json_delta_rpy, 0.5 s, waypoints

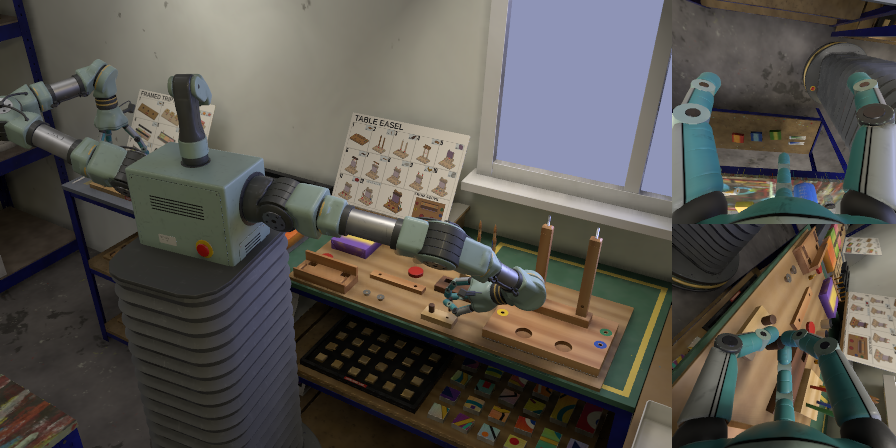R 273 -556 101, 25 83 -49, 89 0 46, 8, tips 0 -16 146, 4 2 145, -13 8 146. L 243 459 351, 0 0 -100, 48 -88 0, 142, tips 0 82 147, 71 -41 147, -71 -41 147. Base. Camera -1095 -900 1131, 78 38 -50, 42 -91 -3

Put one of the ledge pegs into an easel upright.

{"right": {"position": {"x": 8.3, "y": -39.9, "z": 11.0}, "rotation": {"roll": -22.5, "pitch": -9.1, "yaw": 21.2}, "grip": 0.00, "thumb": {"thumb_x": 0.0, "thumb_y": 5.0, "thumb_z": -2.0}, "index": {"index_x": -1.2, "index_y": -0.8, "index_z": -0.8}, "middle": {"middle_x": 3.0, "middle_y": -6.0, "middle_z": -2.0}}, "left": {"position": {"x": 0.0, "y": 0.5, "z": -0.1}, "rotation": {"roll": -0.1, "pitch": 0.0, "yaw": 0.0}}, "base": {"forward": 0.1, "left": 0.3, "turn_left": 0.0}}
